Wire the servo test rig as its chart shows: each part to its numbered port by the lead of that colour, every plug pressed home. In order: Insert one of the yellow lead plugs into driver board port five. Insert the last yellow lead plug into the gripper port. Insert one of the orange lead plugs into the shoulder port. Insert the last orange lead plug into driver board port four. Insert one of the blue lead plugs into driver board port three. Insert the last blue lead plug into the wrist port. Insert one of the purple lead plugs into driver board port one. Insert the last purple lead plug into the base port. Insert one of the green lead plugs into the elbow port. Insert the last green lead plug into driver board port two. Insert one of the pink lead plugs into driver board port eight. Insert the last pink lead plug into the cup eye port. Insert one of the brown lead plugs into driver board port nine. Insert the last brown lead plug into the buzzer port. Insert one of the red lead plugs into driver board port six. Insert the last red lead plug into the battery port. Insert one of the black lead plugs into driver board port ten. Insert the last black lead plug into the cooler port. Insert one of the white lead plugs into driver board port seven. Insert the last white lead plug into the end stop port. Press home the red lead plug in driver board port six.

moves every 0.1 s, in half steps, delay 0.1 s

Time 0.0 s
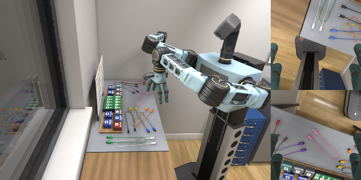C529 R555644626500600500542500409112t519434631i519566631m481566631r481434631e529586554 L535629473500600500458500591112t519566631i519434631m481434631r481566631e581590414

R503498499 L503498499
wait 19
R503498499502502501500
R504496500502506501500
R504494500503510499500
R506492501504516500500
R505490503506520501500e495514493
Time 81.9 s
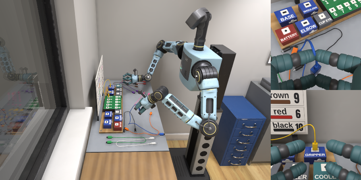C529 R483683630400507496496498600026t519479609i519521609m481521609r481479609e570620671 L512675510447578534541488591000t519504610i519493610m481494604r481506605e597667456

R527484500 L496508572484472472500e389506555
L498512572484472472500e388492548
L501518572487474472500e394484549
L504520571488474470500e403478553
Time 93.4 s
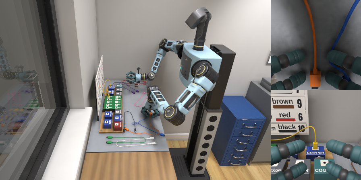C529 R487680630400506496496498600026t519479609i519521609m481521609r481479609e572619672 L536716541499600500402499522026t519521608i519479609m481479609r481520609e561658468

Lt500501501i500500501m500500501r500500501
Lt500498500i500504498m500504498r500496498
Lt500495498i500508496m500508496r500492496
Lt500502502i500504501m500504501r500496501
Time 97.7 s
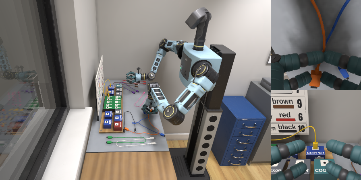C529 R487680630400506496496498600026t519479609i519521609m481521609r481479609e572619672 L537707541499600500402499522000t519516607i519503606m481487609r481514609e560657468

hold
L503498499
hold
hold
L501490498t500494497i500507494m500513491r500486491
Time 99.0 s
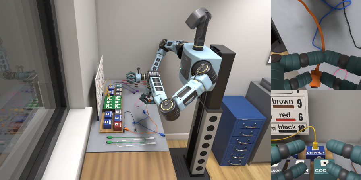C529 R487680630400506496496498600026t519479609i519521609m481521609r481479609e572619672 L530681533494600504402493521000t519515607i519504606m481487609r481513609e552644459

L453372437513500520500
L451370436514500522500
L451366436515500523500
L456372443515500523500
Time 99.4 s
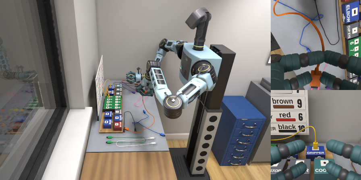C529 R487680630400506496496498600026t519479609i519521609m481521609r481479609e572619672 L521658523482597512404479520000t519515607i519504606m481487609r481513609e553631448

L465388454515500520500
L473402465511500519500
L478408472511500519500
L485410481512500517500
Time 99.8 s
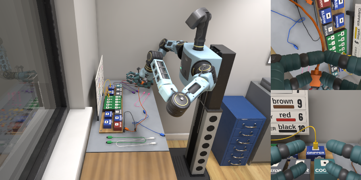C529 R487680630400506496496498600026t519479609i519521609m481521609r481479609e572619672 L515638515470593521408466518000t519515607i519504606m481487609r481513609e556623441

L492412489512500517500
L497412496510500516500
L500410500510500516500
L500410500510500516500e493458501
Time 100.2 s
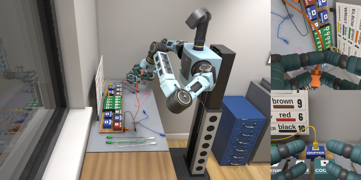C529 R487680630400506496496498600026t519479609i519521609m481521609r481479609e572619672 L513620513459587527412454515000t519515607i519504606m481487609r481513609e556616439

L500412500511500514500e500448496
Re504506500 L501412498511500514500
L503410499509500513500
L503428499506500510500
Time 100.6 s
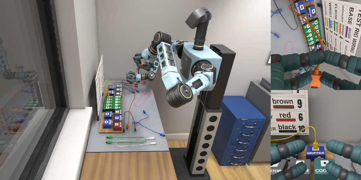C529 R487680630400506496496498600026t519479609i519521609m481521609r481479609e572619672 L512606513453582532416447512000t519514607i519504606m481487609r481513609e556610439

L502458501504500506500
hold
hold
hold
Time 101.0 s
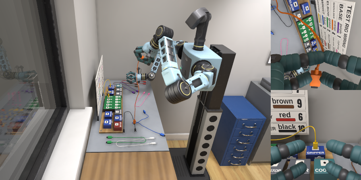C529 R487680630400506496496498600026t519479609i519521609m481521609r481479609e573620672 L512599514450580534418444511000t519514607i519504606m481487609r481513609e554606440

hold
hold
hold
hold
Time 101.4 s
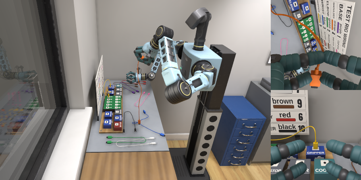C529 R487680630400506496496498600026t519479609i519521609m481521609r481479609e573620672 L512599514450580534418444511000t519514607i519504606m481487609r481513609e554606440

hold
hold
hold
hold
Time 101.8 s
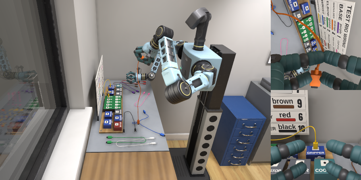C529 R487680630400506496496498600026t519479609i519521609m481521609r481479609e573620672 L512599514450580534418444511000t519514607i519504606m481487609r481513609e554606440

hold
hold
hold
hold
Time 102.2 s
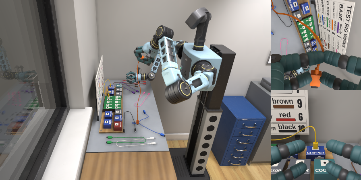C529 R487680630400506496496498600026t519479609i519521609m481521609r481479609e573620672 L512599514450580534418444511000t519514607i519504606m481487609r481513609e554606440

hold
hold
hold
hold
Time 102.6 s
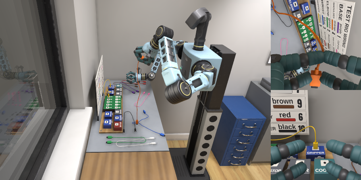C529 R487680630400506496496498600026t519479609i519521609m481521609r481479609e573620672 L512599514450580534418444511000t519514607i519504606m481487609r481513609e554606440

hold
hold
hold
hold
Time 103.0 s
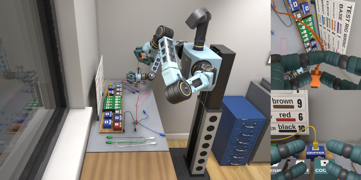C529 R487680630400506496496498600026t519479609i519521609m481521609r481479609e573620672 L512599514450580534418444511000t519514607i519504606m481487609r481513609e554606440

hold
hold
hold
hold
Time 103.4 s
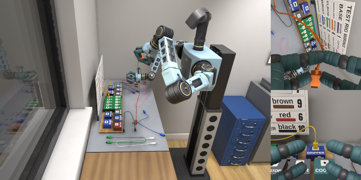C529 R487680630400506496496498600026t519479609i519521609m481521609r481479609e573620672 L512599514450580534418444511000t519514606i519504606m481487609r481513609e554606440

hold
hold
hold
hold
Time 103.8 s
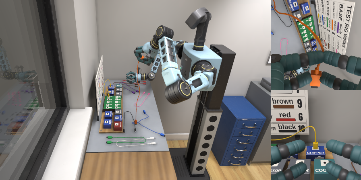C529 R487680630400506496496498600026t519479609i519521609m481521609r481479609e573620672 L512599514450580534418444511000t519514606i519504606m481487609r481513609e554606440

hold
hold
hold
L503500517
L507500537
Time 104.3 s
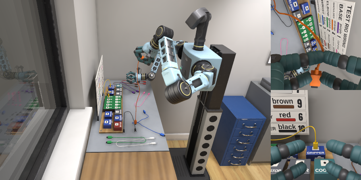C529 R487680630400506496496498600026t519479609i519521609m481521609r481479609e573620672 L512599514450580534418444511000t519514606i519504607m481487609r481513609e554606440

L508502557501502503500
L511502570501504503500
L513502579
L513502584504504502500
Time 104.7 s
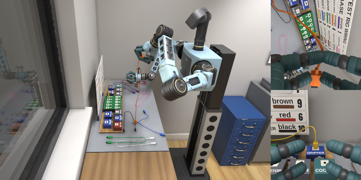C529 R487680630400506496496498600026t519479609i519521609m481521609r481479609e573620672 L513599522450579534419443511000t519514606i519504607m481487609r481513609e549605446

L514504589504504502500
L515504592504504502500
L515504594503504504500
L514504596
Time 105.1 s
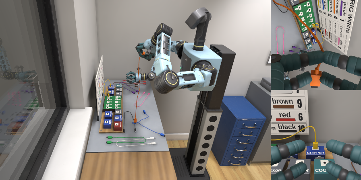C529 R487680630400506496496498600026t519479609i519521609m481521609r481479609e573620672 L515600539450578536419442512000t519514606i519504607m481487609r481513609e542601457

L515504594503504504500
L514502589
L513502582504504502500
L512502575504504502500
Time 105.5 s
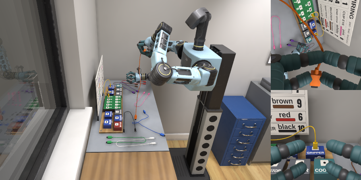C529 R487680630400506496496498600026t519479609i519521609m481521609r481479609e573620672 L517601556449578538420441514000t519514606i519504607m481487609r481513609e536597470

L511502565
L510502554503504504500
L507510532
L505520513502502501500i500513487
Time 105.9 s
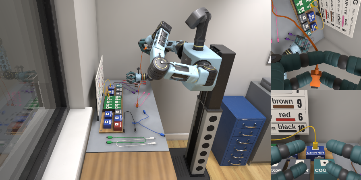C529 R487680630400506496496498600026t519479609i519521609m481521609r481479609e573620672 L518601569449577539421441515000t519514606i519504606m481487609r481513609e535595480

L504534500
L504536497
hold
hold
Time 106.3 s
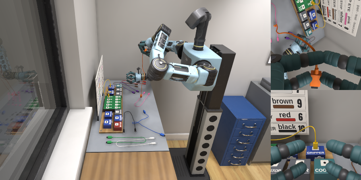C529 R487680630400506496496498600026t519479609i519521609m481521609r481479609e573620672 L518607571449576540421440515000t519514606i519504605m481487609r481513609e534597481

hold
Lt500492495i500510490m500518485r500481485
L502512496t500496497i500506494m500515490r500485490
L497544492t500499499i500502497m500510493r500489493
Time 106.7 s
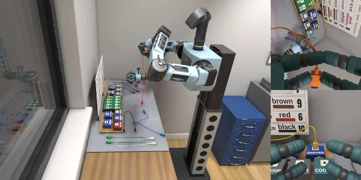C529 R487680630400506496496498600026t519479609i519521609m481521609r481479609e573620672 L519608571450576540421440515000t519514606i519504605m481487609r481513609e534598480

L487576485t500503501i500497501m500506497r500494497
L466600470501502503500t500504501i500496502m500504498r500496498
L450600460503514508500i500496502
L442584459507532517500t500501500i500499500m500506496r500493496
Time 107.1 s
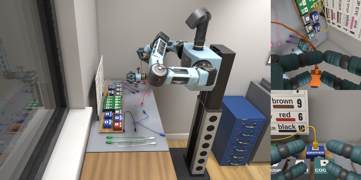C529 R487680630400506496496498600026t519479609i519521609m481521609r481479609e573620672 L516619569449576540422440515000t519517607i519501606m481486610r481514610e534605476

L445562462511550528500t500493496i500508493m500514490r500486490
L448546466513556537500t500488492i500515486m500520483r500480483
L450536469512556544500t500488492i500514486m500521481r500479481
L453530473509552546500t500493494i500509491m500518484r500481484
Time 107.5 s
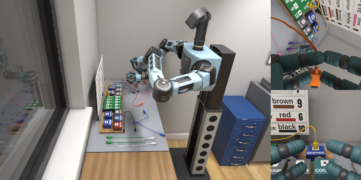C529 R487680630400506496496498600026t519479609i519521609m481521609r481479609e573619672 L505632563452567557436429530000t519515606i519504604m481487610r481513610e541617459

L455526474508548548500t500497497i500504496m500514489r500485489
L457524475506544552500t500500499i500500499m500510493r500490493
L456524472505538554500t500503501i500496503m500505497r500494497
L459522471503532553500t500504502i500495504m500504498r500496498
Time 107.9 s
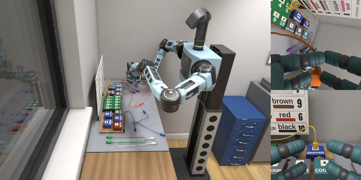C529 R487680630400506496496498600026t519479609i519521609m481521609r481479609e573619672 L497637559455550574471414541000t519515606i519504604m481487610r481513610e549623448

L460522472501526554500i500496503e520498477
L463522471501522554500t500497498i500503497m500510493r500490492
L465522472498518555500t500491493i500511489m500518486r500482485
L467522473498514555500t500487490i500515484m500522480r500478480
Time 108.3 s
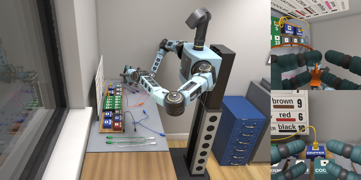C529 R487680630400506496496498600026t519479609i519521609m481521609r481479609e573620672 L490641555456535582508410543002t519518608i519500607m481486610r481514610e554624444

L467524473496508554500t500491493i500511489m500520482r500480482e509512495
L467526471494502553500t500495496i500506495m500516487r500483487e514532498
L468530469492498554500t500498498i500502499m500512491r500488491e521552503
L467532468491492556500t500502500i500497502m500508495r500492495e527570509
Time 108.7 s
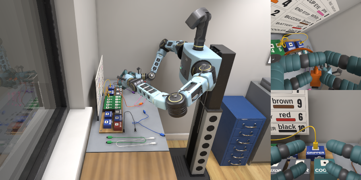C529 R487680630400506496496498600026t519479609i519521609m481521609r481479609e573620672 L483645550452522585539419543000t519515606i519504603m481487610r481513610e556625442

L467534468489488555500t500505502i500494504m500504498r500496498e532582516
L472532471489486546500e528566516
L479526479490484535500t500501500i500498501m500506496r500494496e510526507
L482524482490484529500t500493496i500508494m500514490r500486490e489484499
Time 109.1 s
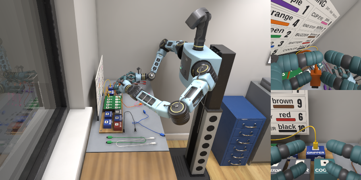C529 R487680630400506496496498600026t519479609i519521609m481521609r481479609e573619672 L476652544441509580561439552004t519519608i519499607m481486610r481514610e561639444

L482524482489480528500t500487491i500514486m500520482r500480482e479468498
L478530476485472531500t500488492i500514486m500521481r500479481
L474540472480462532500t500493494i500508492m500518484r500481484
L470548470474452530500t500497497i500504497m500514489r500485489
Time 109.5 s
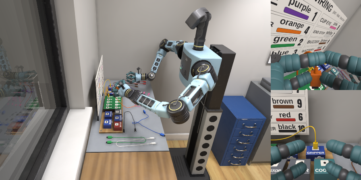C529 R487680630400506496496498600026t519479609i519521609m481521609r481479609e573619672 L473655541431504573563453562000t519514606i519504603m481487609r481513610e558635444

L467552471472444526500t500500499i500499500m500510493r500490493
L468556474469438518500t500504501i500495503m500505497r500495497e468520551
L470560474467434513500t500504502i500494504m500504498r500496498e466528566
L471564477467432508500i500496503
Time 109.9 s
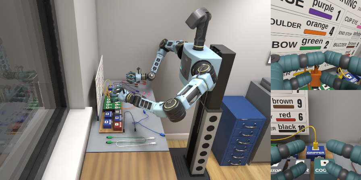C529 R487680630400506496496498600026t519479609i519521609m481521609r481479609e573619672 L466664535412500547546474585000t519516607i519503604m481487610r481513610e554637450

L472570480470434503500t500497498i500503498m500510493r500489493
L469580481471438499500t500490493i500512490m500517486r500482486
L473586482477448498500t500487490i500516484m500522480r500478480
L479582488486466497500t500491493i500511489m500520482r500480482
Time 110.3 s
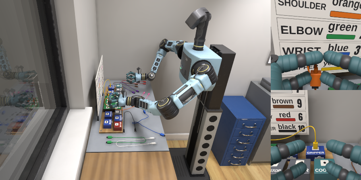C529 R487680630400506496496498600026t519479609i519521609m481521609r481479609e573619672 L460677530400502509509494599000t519516607i519503604m481487610r481513610e549644465

L488566492t500495496i500506495m500517487r500484486
L495538496t500498498i500502499m500512492r500488491
Lt500502501i500497502m500508496r500492495
Lt500505502i500494504m500504498r500496498
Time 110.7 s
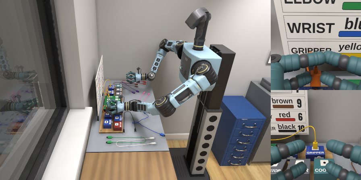C529 R487681630400506496496498600026t519479609i519521609m481521609r481479609e573619672 L456689528400503494494500600000t519515606i519504604m481487609r481513610e550650477

hold
Lt500501500i500498501m500506496r500494496
Lt500493495i500508493m500514489r500486489
L504502495t500487491i500514486m500520482r500480482
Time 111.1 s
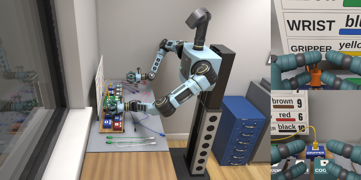C529 R487680630400506496496498600026t519479609i519521609m481521609r481479609e573619672 L456690528400504494494500600004t519519608i519499607m481486610r481514611e550650477

L512506490503500499500t500488492i500514486m500521481r500478480
L512510488t500492494i500509492m500519484r500480483
L511512492503498499500t500496497i500505496m500515489r500484488
L505512494t500499499i500501500m500511493r500488492
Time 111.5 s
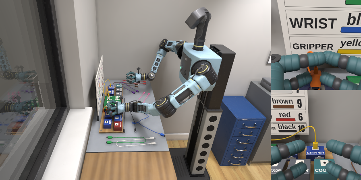C529 R487680630400506496496498600026t519479609i519521609m481521609r481479609e573619672 L457691527400504494494499600000t519514606i519504603m481487609r481513610e550650476

Lt500503501i500497502m500507496r500493496
L499502502t500505502i500494504m500504498r500496498
L497500512
L491500518t500499499i500500501m500508495r500492494
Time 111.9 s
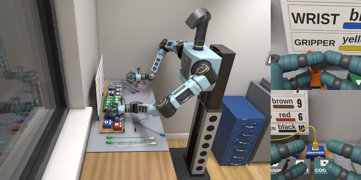C529 R487680630400506496496498600026t519479609i519521609m481521609r481479609e573619672 L458692527400504493493499600000t519517607i519502605m481487610r481514610e551651476

L490500522t500492495i500509493m500516489r500484488
L492498516t500487491i500515485m500521481r500479481
L497498510t500489492i500513486m500522480r500479481
L502498505t500494495i500507493m500519485r500483486
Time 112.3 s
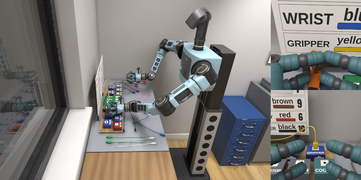C529 R487680630400506496496498600026t519479609i519521609m481521609r481479609e573619672 L456692530400504493493499600000t519515606i519504604m481486610r481512609e550651480

L504496500t500498497i500503497m500515489r500487490
L507492495t500501499i500499500m500510493r500492494
L509486491t500504502i500494504m500505497r500497498
L509486486502500501500t500504502
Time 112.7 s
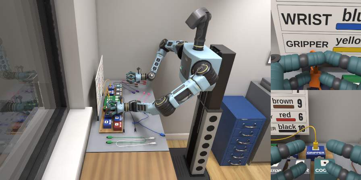C529 R487681630400506496496498600026t519479609i519521609m481521609r481479609e573620672 L456692530400505494494499600000t519516607i519504604m481486610r481512609e550651480

L506490487
Lt500496497i500505496m500512492r500488492
Lt500489492i500513488m500519484r500482485
Lt500487490i500516484m500522480r500479481
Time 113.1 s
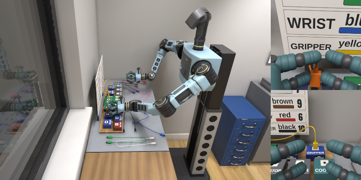C529 R487680630400506496496498600026t519479609i519521609m481521609r481479609e573619672 L457690529400505494494498600003t519518608i519500607m481486610r481513610e550650477

Lt500491494i500510491m500520483r500481484
Lt500495496i500505496m500516487r500484488
L502500496502498501500t500499499i500500499m500512492r500489493
L502502492505494503500t500503500i500496502m500507495r500493496
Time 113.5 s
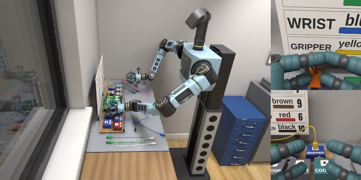C529 R487680630400506496496498600026t519479609i519521609m481521609r481479609e573619672 L457690528400504493493498600000t519515606i519504604m481487610r481513609e550651477

L502504492506492501500t500505502i500494504m500504498r500496498
L501508494
L501508498502498501500t500498499i500502499m500510494r500491494
Lt500491494i500510491m500517486r500483487
